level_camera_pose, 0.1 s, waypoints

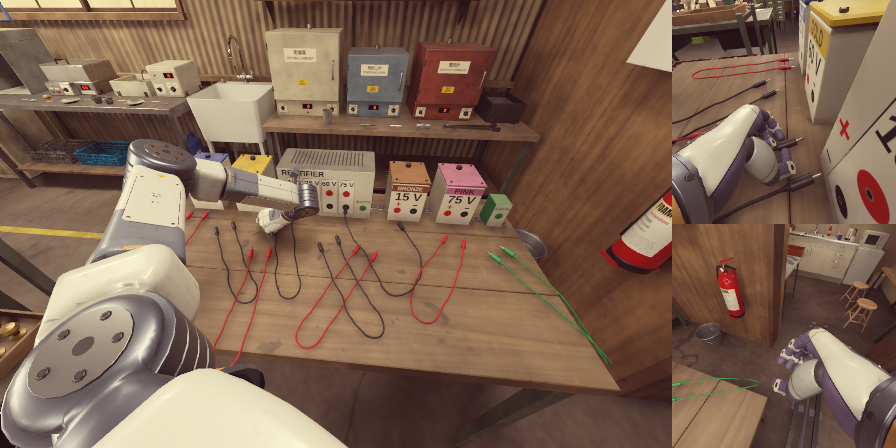R 522 242 107, 4 86 50, 100 0 -9, 22, tips 15 29 124, 21 65 126, 4 65 125, -12 66 122, -28 68 109. L -205 547 627, -10 86 50, 98 0 19, 6, tips 18 -32 107, 18 -62 108, 6 -44 74, -10 -41 66, -21 -39 59. Base. Head 39 41. Camera 545, 0 66 75, 100 0 0
R631561277504586550600500491022t500500500i500500500m500500500r500500500l500500500 L449637407490586550598500519006t500500500i500500500m500500500r500500500l500500500 B500500500 E500500

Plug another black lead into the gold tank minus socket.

R631560277505586550600500491021 L449637407490586550598500519000t500498500i501506500 B500501500 E501502
